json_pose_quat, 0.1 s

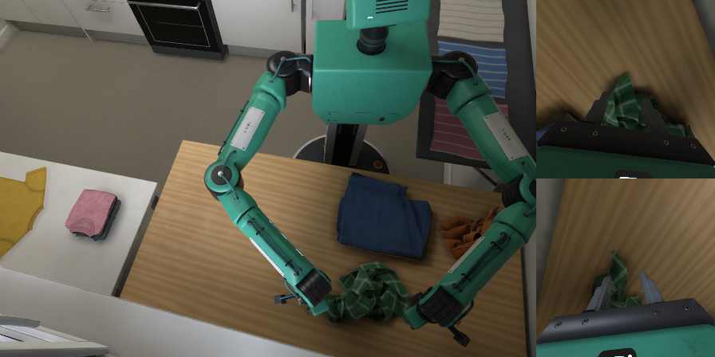R 711 -130 888, 0 0 -100, -87 -50 0, 48. L 729 169 890, 0 1 -100, 57 -82 0, 56. Base. Camera 837 -146 1984, -42 -13 -90, -10 99 -9
{"right": {"position": [0.711, -0.130, 0.888], "rotation": [0.000, 0.865, -0.502, 0.000], "gripper": 0.048}, "left": {"position": [0.729, 0.169, 0.890], "rotation": [0.004, -0.954, -0.299, -0.004], "gripper": 0.056}, "base": [0.000, 0.000, 0.000]}

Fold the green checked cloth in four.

{"right": {"position": [0.719, -0.132, 0.869], "rotation": [0.001, 0.897, -0.442, 0.002]}, "left": {"position": [0.730, 0.172, 0.870], "rotation": [0.003, -0.970, -0.241, -0.004]}}
